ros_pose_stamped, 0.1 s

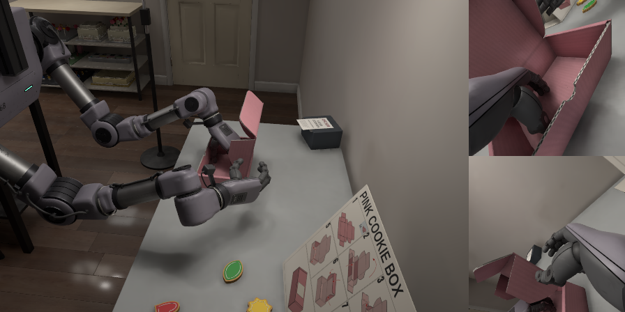R 713 -38 950, 6 100 0, 98 -6 -18, 40, tips 15 19 125, 23 74 125, 5 75 126, -11 40 66, -27 38 59. L 624 143 817, 1 0 -100, -84 54 -1, 69, tips 15 -4 125, 24 -87 125, 5 -89 125, -11 -40 65, -27 -38 59. Base. Camera 730 -825 1506, -6 83 -56, 100 9 2
right_pose: {position: {x: 0.7126, y: -0.0382, z: 0.9500}, orientation: {x: -0.557, y: -0.435, z: -0.470, w: 0.529}}
right_gripper: {position: 0.0404}
right_thumb: {thumb_x: 0.0152, thumb_y: 0.0190, thumb_z: 0.1247}
right_index: {index_x: 0.0229, index_y: 0.0743, index_z: 0.1254}
right_middle: {middle_x: 0.0050, middle_y: 0.0745, middle_z: 0.1256}
right_ring: {ring_x: -0.0113, ring_y: 0.0403, ring_z: 0.0661}
right_little: {little_x: -0.0271, little_y: 0.0379, little_z: 0.0594}
left_pose: {position: {x: 0.6235, y: 0.1429, z: 0.8170}, orientation: {x: -0.477, y: 0.879, z: -0.001, w: 0.004}}
left_gripper: {position: 0.0694}
left_thumb: {thumb_x: 0.0152, thumb_y: -0.0039, thumb_z: 0.1246}
left_index: {index_x: 0.0242, index_y: -0.0875, index_z: 0.1253}
left_middle: {middle_x: 0.0050, middle_y: -0.0892, middle_z: 0.1250}
left_ring: {ring_x: -0.0113, ring_y: -0.0399, ring_z: 0.0651}
left_little: {little_x: -0.0271, little_y: -0.0378, little_z: 0.0593}
base: {forward: 0.0000, left: 0.0000, turn_left: 0.000}

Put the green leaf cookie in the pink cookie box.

right_pose: {position: {x: 0.7094, y: -0.0375, z: 0.9482}, orientation: {x: -0.557, y: -0.436, z: -0.469, w: 0.529}}
right_gripper: {position: 0.0403}
right_thumb: {thumb_x: 0.0152, thumb_y: 0.0194, thumb_z: 0.1247}
right_index: {index_x: 0.0233, index_y: 0.0749, index_z: 0.1254}
right_middle: {middle_x: 0.0050, middle_y: 0.0746, middle_z: 0.1256}
right_ring: {ring_x: -0.0115, ring_y: 0.0402, ring_z: 0.0655}
right_little: {little_x: -0.0274, little_y: 0.0378, little_z: 0.0595}
left_pose: {position: {x: 0.6186, y: 0.1437, z: 0.8041}, orientation: {x: -0.473, y: 0.881, z: -0.003, w: 0.002}}
left_gripper: {position: 0.0514}
left_thumb: {thumb_x: 0.0150, thumb_y: -0.0142, thumb_z: 0.1248}
left_index: {index_x: 0.0242, index_y: -0.0844, index_z: 0.1253}
left_middle: {middle_x: 0.0050, middle_y: -0.0833, middle_z: 0.1244}
left_ring: {ring_x: -0.0113, ring_y: -0.0397, ring_z: 0.0625}
left_little: {little_x: -0.0271, little_y: -0.0378, little_z: 0.0563}
base: {forward: -0.0001, left: 0.0001, turn_left: 0.000}
